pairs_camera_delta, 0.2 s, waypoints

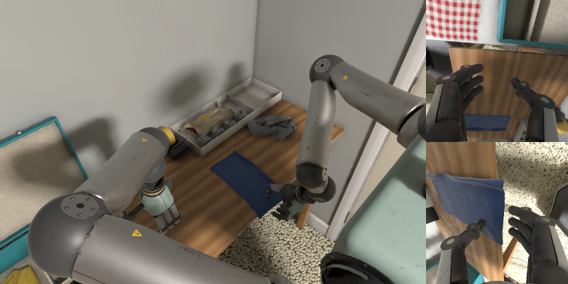R 208 204 1035, -37 34 87, 61 79 -5, 40, tips 0 -29 144, 23 29 146, 0 29 146, -23 29 146. L -153 214 869, -3 69 73, -71 -52 47, 49, tips 0 34 145, 23 -33 147, 0 -32 147, -23 -33 147. Base. Camera 886, -3 -72 -69

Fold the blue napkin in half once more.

R: position x=+0 y=+7 z=+8 rotation rx=+0.9 ry=-0.7 rz=+0.8 grip=-4 thumb thumb_x=+0 thumb_y=+2 thumb_z=+0 index index_x=+0 index_y=-1 index_z=+0 middle middle_x=+0 middle_y=-2 middle_z=+0 ring ring_x=+0 ring_y=-1 ring_z=+0 | L: position x=+0 y=+0 z=+0 rotation rx=-0.1 ry=+0.1 rz=-0.1 grip=+1 thumb thumb_x=+0 thumb_y=+1 thumb_z=+0 index index_x=+0 index_y=+0 index_z=+0 middle middle_x=+0 middle_y=+0 middle_z=+0 ring ring_x=+0 ring_y=+0 ring_z=+0 | base forward=+0 left=+0 turn_left=+0.0
